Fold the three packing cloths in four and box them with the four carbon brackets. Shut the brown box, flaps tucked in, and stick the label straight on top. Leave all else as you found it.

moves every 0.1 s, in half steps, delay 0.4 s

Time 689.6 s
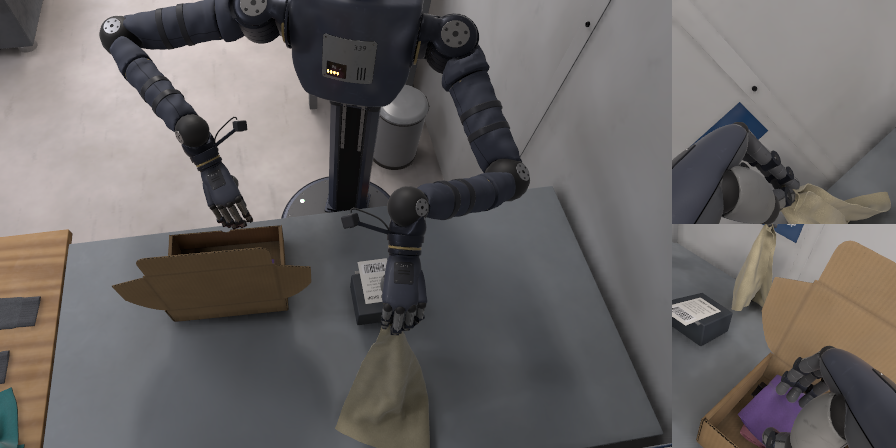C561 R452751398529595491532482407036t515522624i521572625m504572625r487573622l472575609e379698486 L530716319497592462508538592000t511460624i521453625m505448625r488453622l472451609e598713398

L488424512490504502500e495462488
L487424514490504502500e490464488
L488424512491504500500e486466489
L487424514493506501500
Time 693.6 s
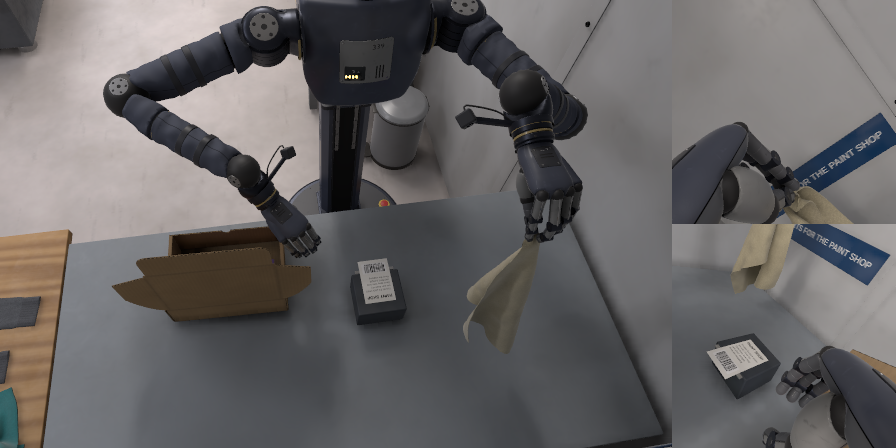C561 R490751381530595502562482423036t515522624i521572625m504572625r487573622l472575609e392698439 L582665338508582444488557581000t511459624i521454624m505447625r488453622l472451609e625691422

hold
hold
hold
hold
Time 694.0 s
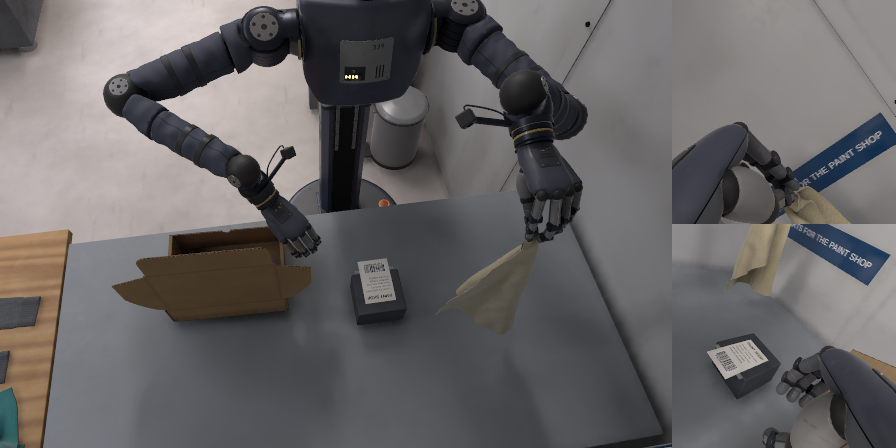C561 R490751381530595502562482423036t515522624i521572625m504572625r487573622l472575609e392698439 L582665338508582444488557581000t511459624i521454624m505447625r488453622l472451609e625691422

hold
hold
hold
hold
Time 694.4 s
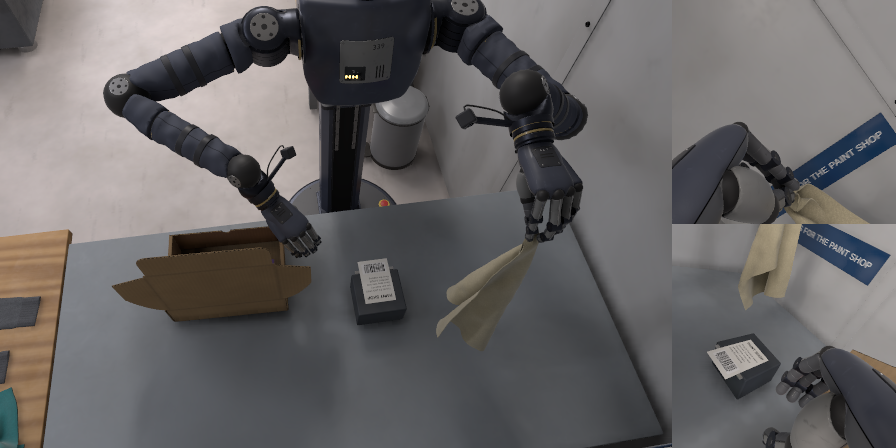C561 R490751381530595502562482423036t515522624i521572625m504572625r487573622l472575609e392698439 L582665338508582444488557581000t511459624i521454624m505447625r488453622l472451609e625691422

hold
hold
hold
hold
